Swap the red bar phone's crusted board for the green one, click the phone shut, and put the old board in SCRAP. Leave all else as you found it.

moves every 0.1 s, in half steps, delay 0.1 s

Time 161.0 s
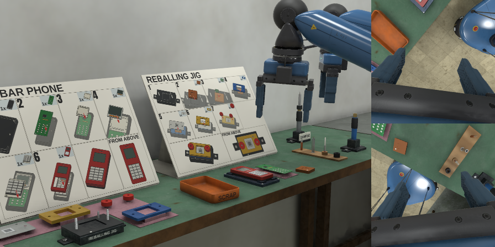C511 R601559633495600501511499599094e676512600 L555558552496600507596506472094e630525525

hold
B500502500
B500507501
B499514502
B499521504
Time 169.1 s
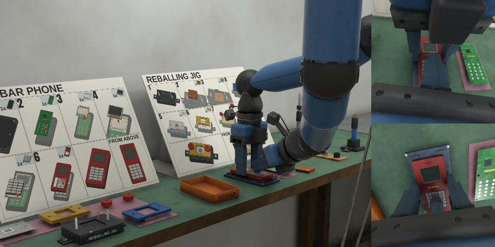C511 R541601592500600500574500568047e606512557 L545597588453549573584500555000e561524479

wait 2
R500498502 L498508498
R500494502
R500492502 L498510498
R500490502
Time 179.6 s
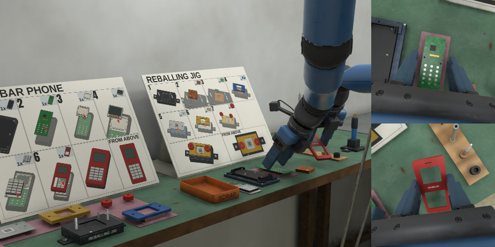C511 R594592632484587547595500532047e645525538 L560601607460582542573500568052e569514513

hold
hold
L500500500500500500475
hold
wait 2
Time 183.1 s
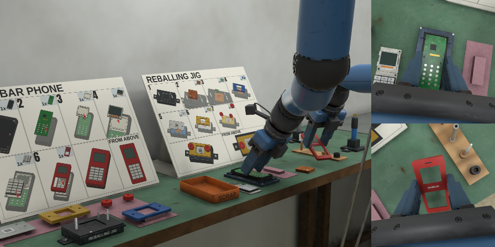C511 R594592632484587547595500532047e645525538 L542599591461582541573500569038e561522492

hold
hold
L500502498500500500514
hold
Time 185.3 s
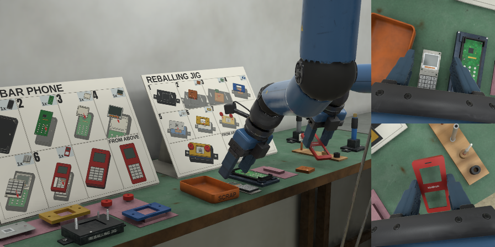C511 R594592632484587547595500532047e645525538 L529597575464585539573500569049e560525476

hold
hold
hold
hold
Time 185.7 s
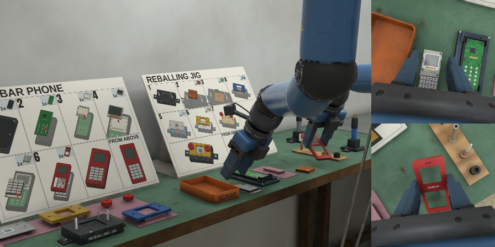C511 R594592632484587547595500532047e645525538 L529597575463585539573500569049e560525476

L500514500
L500528500
L500526500
L500516500
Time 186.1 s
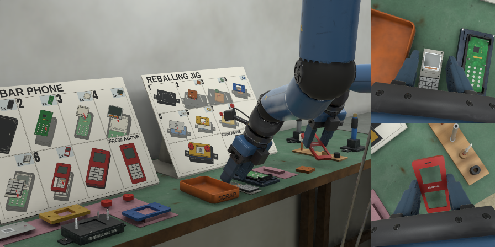C511 R594592632484587547595500532047e645525538 L529602575463585539573500569049e559525478

L500508498
hold
hold
L500500500500498500478
hold
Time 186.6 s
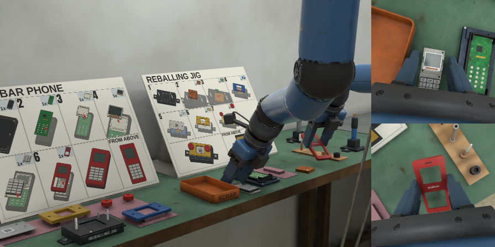C511 R594592632484587547595500532047e645525538 L529603575463585539573500569049e559525478

L500500500500500500500
hold
hold
hold
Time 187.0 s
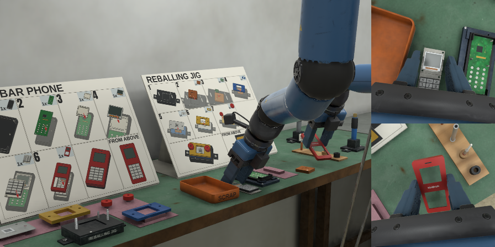C511 R594592632484587547595500532047e645525538 L529603575463585539572500569038e559525478

hold
L500496500505500506500
L502492500511500511500
L502490500502500502500
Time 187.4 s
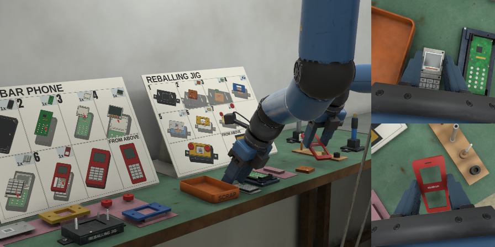C511 R594592632484587547595500532047e645525538 L529603575461582541572500569038e560525477

L500490500493500491500
L500492502493500491500
hold
hold
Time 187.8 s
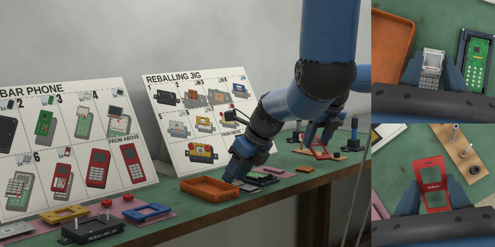C511 R594592632484587547595500532047e645525538 L529601575463585539572500569038e559525478

hold
hold
hold
L498500498
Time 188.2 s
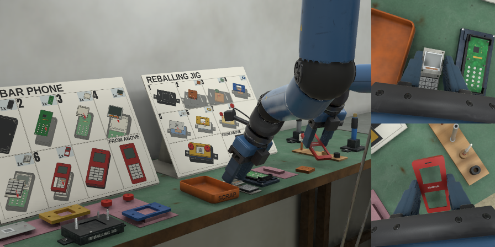C511 R594592632484587547595500532047e645525538 L529601575463585539572500569038e559525478

hold
hold
hold
L507478517500500502500
L515460535498500504500
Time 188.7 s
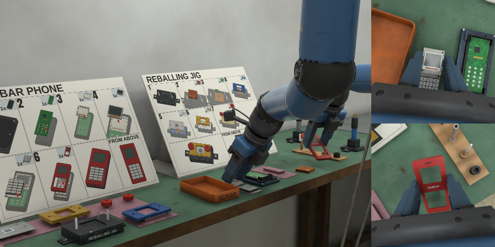C511 R594592632484587547595500532047e645525538 L529601575463585538572500569038e559525478

L527470564496502504500
L535490583494502505500
L532500575494502505500
L524504554
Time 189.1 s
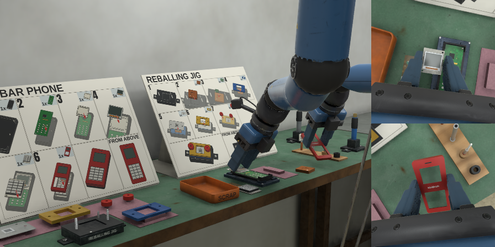C511 R594591632484587547595500532047e645525538 L536595590460584536573505568038e560522494

L514508527
L503508506500500500500
hold
hold
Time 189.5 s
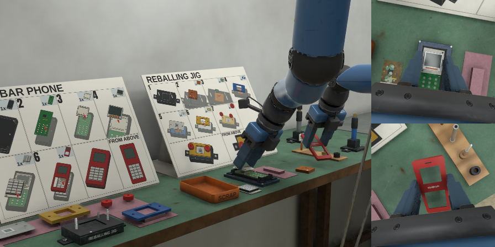C511 R594592632484587547595500532047e645525538 L538597595460584535573507568038e561520499

hold
hold
hold
hold
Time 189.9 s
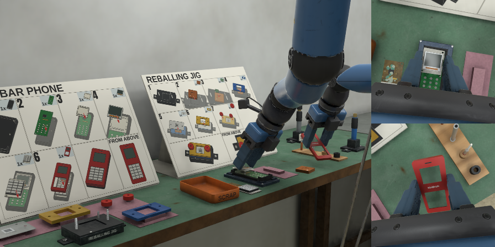C511 R594592632484587547595500532047e645525538 L538597595460584535573507568038e560521499

L502500500
hold
L500498502
hold
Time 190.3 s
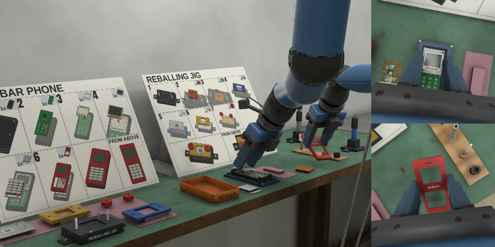C511 R594592632484587547595500532047e645525538 L538597595460584535573507568038e561520499

L500500500
hold
L500502498
L500506498502500502500
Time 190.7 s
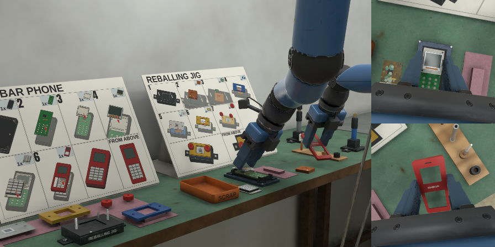C511 R594592632484587547595500532047e645525538 L538597595460584535573507568038e561520499

L502506500
L502504502
L502502504502500496500
L500504502507500491500
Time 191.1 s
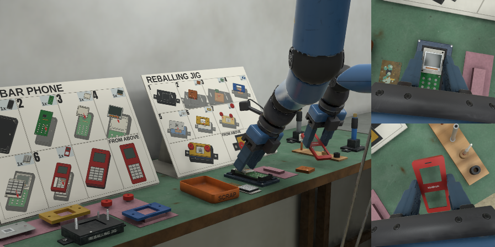C511 R594592632484587547595500532047e645525538 L538599596461584537573504568038e561520500

L498504498509500491500
L500502498
hold
hold
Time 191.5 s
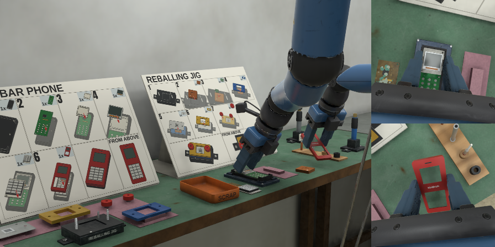C511 R593592632484587547595500532047e645525538 L538599595463584540573500568038e560521498

L500500500
hold
L500502500498500498500
L500504498498500498514
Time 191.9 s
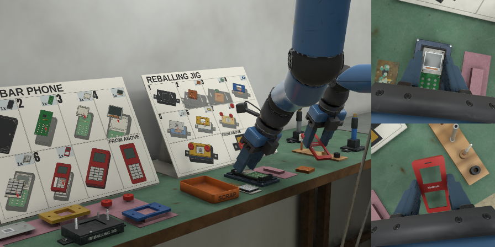C511 R594592632484587547595500532047e645525538 L538600596464585539573500568038e560521498

hold
hold
hold
hold
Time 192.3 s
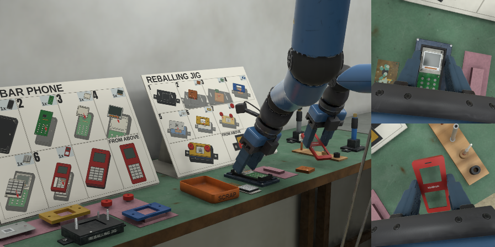C511 R594592632484587547595500532047e645525538 L538600595464585539573500568052e560521498

hold
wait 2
L500486500
L500476496500500500503
L498476478
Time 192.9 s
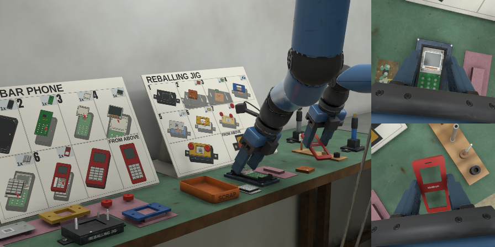C511 R594592632484587547595500532047e645525538 L538598595464585539573500568052e560521497

L496482453
L496490427
L495496411500498500496
L493500411
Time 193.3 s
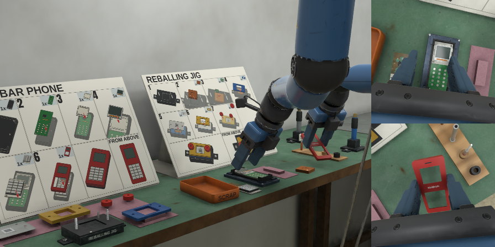C511 R594592632484587547595500532047e645525538 L537595581464585538573500569055e560524481

L495502421
L497508446500500502505
L498514472
L499510490
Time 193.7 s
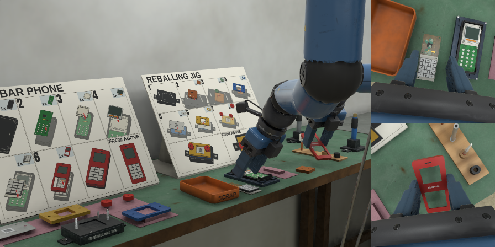C511 R594591632484587547595500532047e645525538 L536596568463585539573500569050e560525469

L500504496
hold
hold
hold
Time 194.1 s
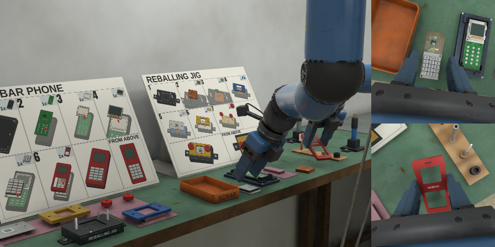C511 R594592632484587547595500532047e645525538 L536597568463585538573500569050e560525468

hold
L500514500
L500528500
L500526500500502498500
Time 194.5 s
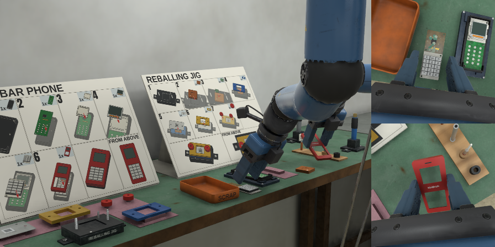C511 R594592632484587547595500532047e645525538 L536601568463585538573500569050e560525469

L500518500
L500510498500500500500
hold
hold
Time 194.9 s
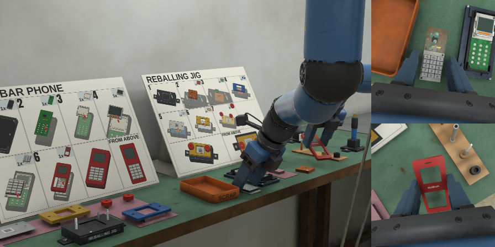C511 R594592632484587547595500532047e645525538 L536602568464585539573500568050e560525470

L500498500500500500474
hold
hold
L500500500
hold
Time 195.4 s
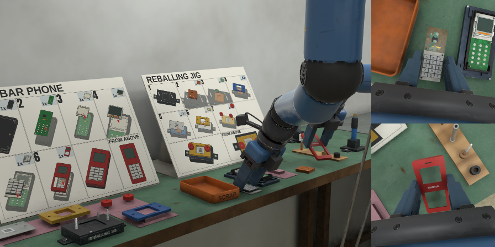C511 R594592632484587547595500532047e645525538 L536602568464585539573500568035e560525470

hold
hold
L500498502495500494500
L500494502489500489500
L500490500498500498500
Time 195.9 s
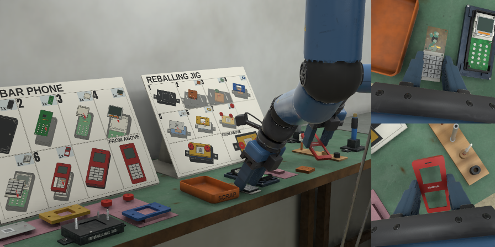C511 R594592632484587547595500532047e645525538 L536602568467587536573500568035e560525472

L500490498507500509500
L500494498507500509500
hold
hold
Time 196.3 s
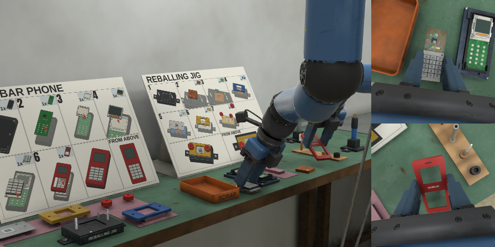C511 R594591632484587547595500532047e645525538 L536600568464585539573500568035e560525470

hold
hold
hold
L509480517
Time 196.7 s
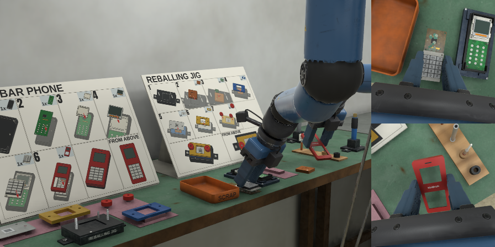C511 R594592632484587547595500532047e645525538 L536600568464585539573500568035e560525470

L517462538498500502500
L527470564494500503500
L533490581494500505500
L530498575494500505500
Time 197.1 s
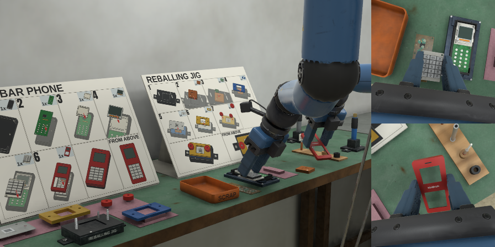C511 R594591632484587547595500532047e645525538 L541595578462585537573503568035e561524482

L522502554
L512504527
L503508506500500500500
hold
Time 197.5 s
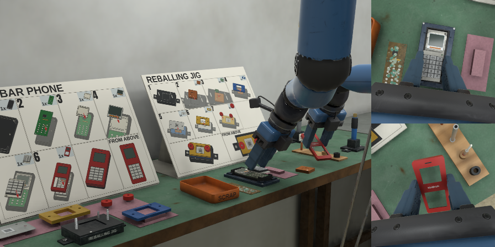C511 R594592633484587547595500532047e645525538 L545596588460585534573507568035e562523492

hold
hold
hold
L500504500
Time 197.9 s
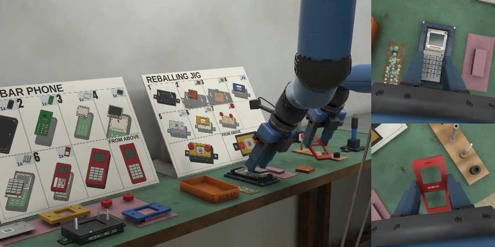C511 R594592632484587547595500532047e645525538 L545596588460585534573507568035e562523492

L500508500
L502506500
L504502500
L502502500506500495500
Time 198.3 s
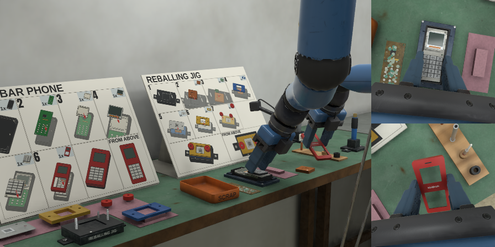C511 R594592632484587547595500532047e645525538 L545598588460585534573507568035e562522492

L500504500511500491500
L498504498507500493500
hold
hold
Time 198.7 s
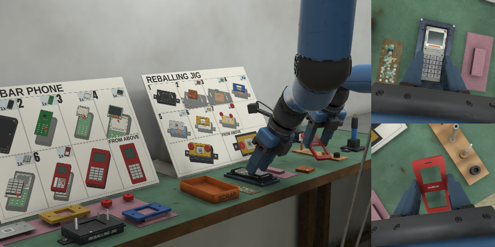C511 R594592632484587547595500532047e645525538 L545599588464585538573500568035e561523490

hold
L500500500502500502500
L500502500502500502517
L500502500502500502500
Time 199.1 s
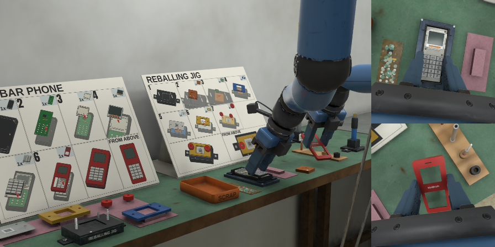C511 R594592632484587547595500532047e645525538 L545599588464585539573500568035e561523490

hold
hold
hold
hold
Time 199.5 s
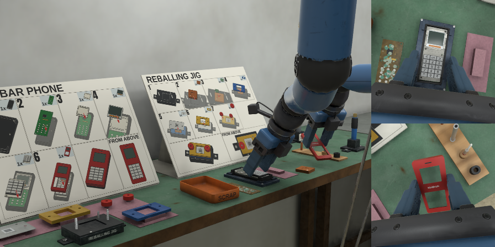C511 R594592632484587547595500532047e645525538 L545599588463584539573500568052e561523490

hold
hold
R494500496498500500500 L500488498
R489500491496498498500 L498476496500500500494
R479502484490494495500 L489476485
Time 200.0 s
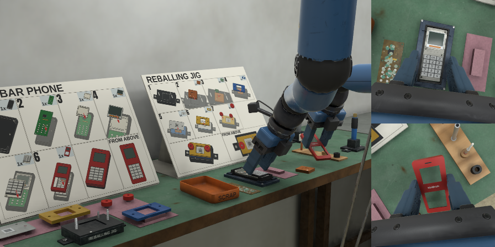C511 R592592631484588545594500533047e645525539 L544596587463584539573500568051e561523488

R468504475485492493500 L478484470
R457504464479490490500 L466492453
R447504457473488488500 L459500442498500498500
R438506451471486488500 L461504444
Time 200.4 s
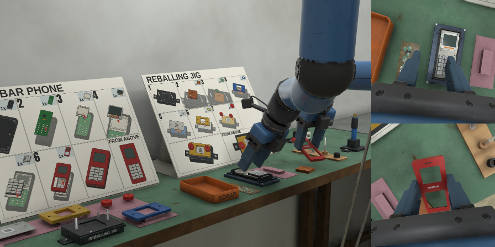C511 R583593625488594531592499540047e639524545 L538594578464585539573500568046e560525478

R432508446471484488500 L468506455500498500500
R425508441473482486500 L480514472
R419508441475480486500 L491518487
R424508445481480488500 L496512496
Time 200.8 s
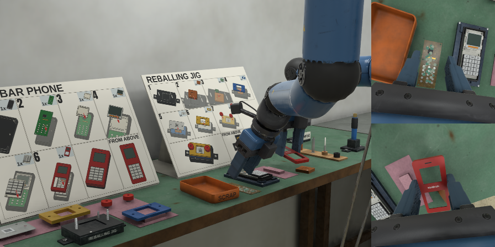C511 R564595611496600508584499554047e627521553 L533597572464585538573500569046e560525472

R434508452485484491500
R449506462489488493500
R462504473492490497500
R481502484
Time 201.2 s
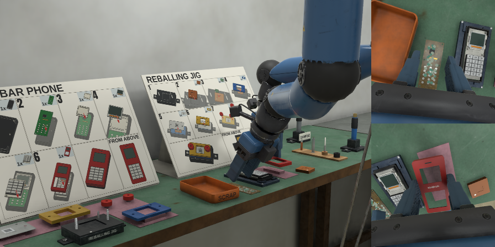C511 R554596604500600501579499561047e616516558 L533598571464585538572500569046e560525472

R494502496 L502500500
R500502500500500500500
hold
hold
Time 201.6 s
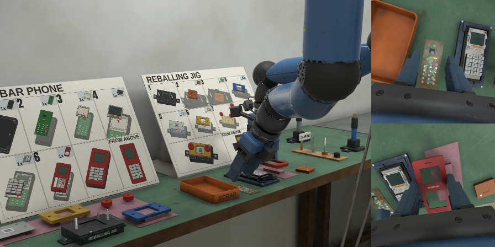C511 R554597603500600501579500561047e616516558 L533598572464585538572500569046e560525472

hold
R491498489500498500500
R478498478500496500500
R465500467498492502500
R457500458498490504500
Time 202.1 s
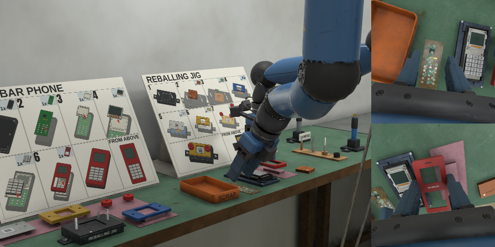C511 R550597600500600500578500563047e613515557 L533598572464585538572500569046e560525473

R459498460498492504500
R467500467498494502500
R480508480498496504500
R493514493496498504500
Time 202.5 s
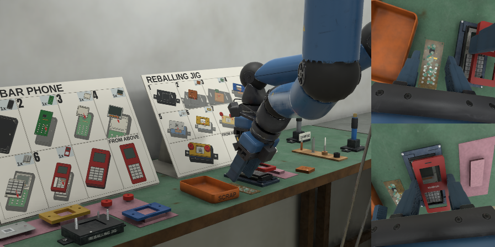C511 R542597592498600499574502568047e609514556 L533598571464585538572500569046e560525473

R498512498
R500508500
R498506498500500502500
hold
